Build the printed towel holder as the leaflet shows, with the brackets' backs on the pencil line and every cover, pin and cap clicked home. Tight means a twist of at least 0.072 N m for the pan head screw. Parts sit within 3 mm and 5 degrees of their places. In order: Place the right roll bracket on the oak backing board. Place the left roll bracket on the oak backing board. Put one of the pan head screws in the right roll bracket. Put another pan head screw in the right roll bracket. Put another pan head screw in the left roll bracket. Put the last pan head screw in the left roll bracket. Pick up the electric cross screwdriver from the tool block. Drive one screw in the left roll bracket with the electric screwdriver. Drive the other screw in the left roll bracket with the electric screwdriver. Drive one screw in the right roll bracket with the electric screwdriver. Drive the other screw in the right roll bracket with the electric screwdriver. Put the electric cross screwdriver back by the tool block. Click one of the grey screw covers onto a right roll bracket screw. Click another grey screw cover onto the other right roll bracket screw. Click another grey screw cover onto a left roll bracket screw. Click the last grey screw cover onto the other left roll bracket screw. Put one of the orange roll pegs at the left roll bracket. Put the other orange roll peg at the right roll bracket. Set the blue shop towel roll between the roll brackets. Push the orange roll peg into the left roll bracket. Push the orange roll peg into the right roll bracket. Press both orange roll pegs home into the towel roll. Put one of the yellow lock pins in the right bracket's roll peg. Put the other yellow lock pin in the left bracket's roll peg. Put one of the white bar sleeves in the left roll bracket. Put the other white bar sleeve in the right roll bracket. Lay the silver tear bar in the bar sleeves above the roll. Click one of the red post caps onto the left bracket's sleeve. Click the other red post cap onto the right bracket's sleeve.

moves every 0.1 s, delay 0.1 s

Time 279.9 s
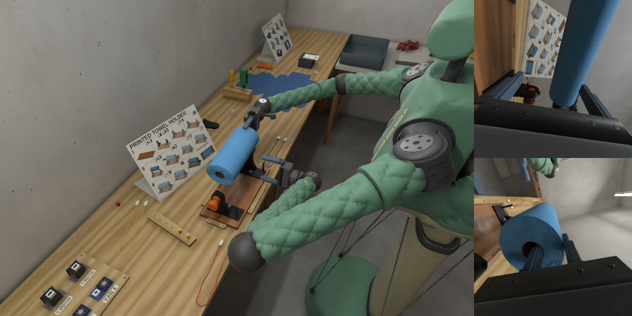C542 R509705525458501409500400499036e649700625 L527729493409500543500400500110e509696370

hold
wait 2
R501498499498500501500
R500497498 L500499497
L500500496
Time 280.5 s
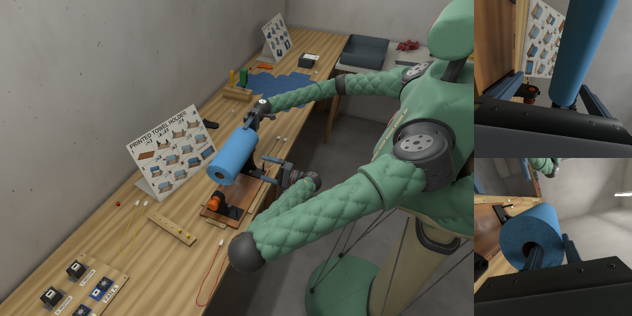C542 R509706525457500409501400500036e649701624 L527729493409500543500400500110e509696369

R500497497
hold
hold
hold
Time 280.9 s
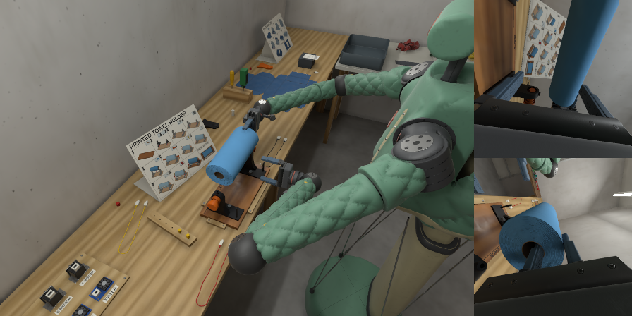C542 R509705524458500409501400500036e648701624 L527729492409500542500400500110e509696369

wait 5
R501506499499501500500 L491500498
R501514499 L482502498
R501520499 L475504497e497488490
R500520499 L474505496e497487491
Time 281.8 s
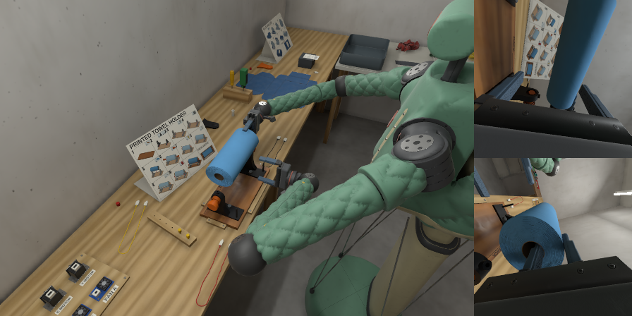C542 R509710524457500410500400500036e649704623 L522730492410500543500400500110e509693366

R500521499 L475504497
R501520499499501501500 L477502499
R501516499 L481501501
R502513499 L484499504
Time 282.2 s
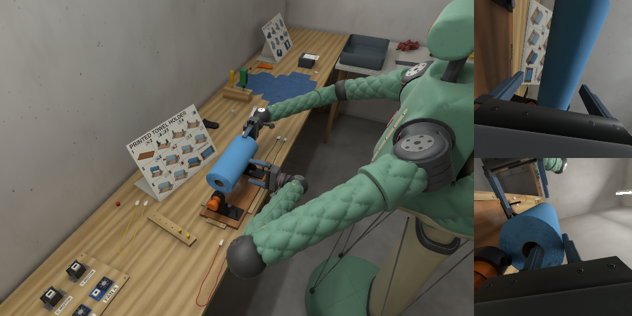C542 R508719524456500410501400500036e650709620 L511732492409500542500400500110e508690362

R501506500 L485499506e496494505
L486499507e496495507
L486499507e496495506
L486498506e497496505
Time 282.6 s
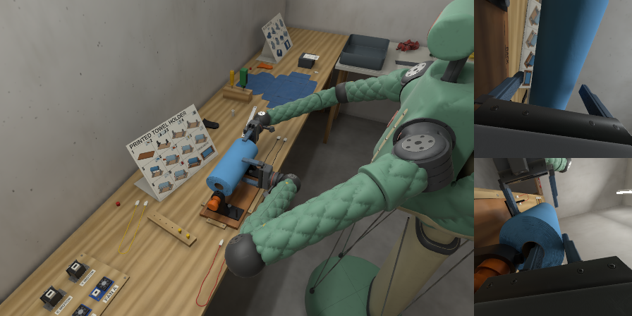C542 R509722525456500410501400500036e651710619 L504732494409500542500400500110e507688363

L486498506e497497505
L486499506e497497506
L486499506e497497506
L485498506e498497506
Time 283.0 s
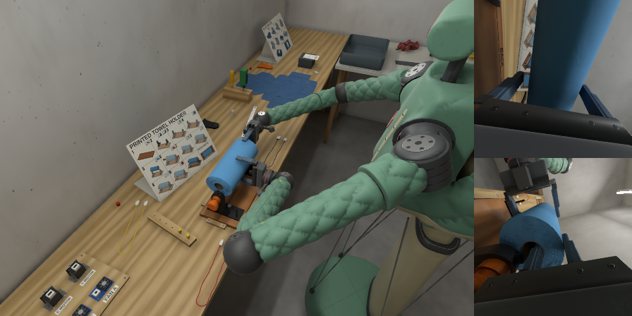C542 R508722525455500410500400500036e651710620 L498732497409500542500400500110e506686365

L487498506e498498506
L489498505500500500500e498498506
Le498499505
L499499500
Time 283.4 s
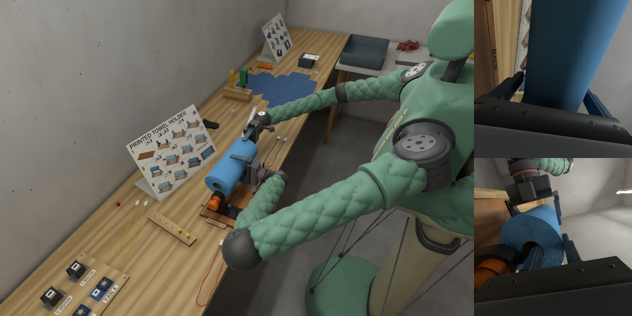C542 R509722524456500410500400500036e651710619 L492732500409500542500400500110e505685366

hold
hold
hold
R501498499500500500520
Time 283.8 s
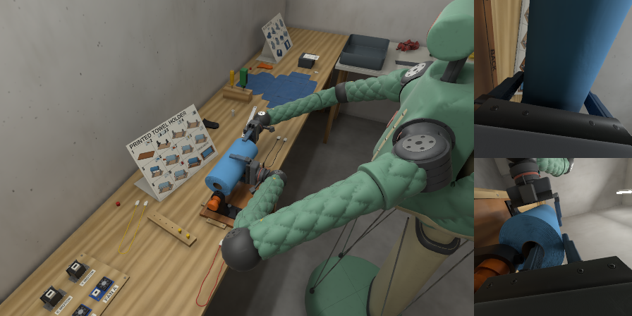C542 R509722524456500410500400500036e651710620 L492732500409500542500400500110e505685366

hold
hold
hold
hold
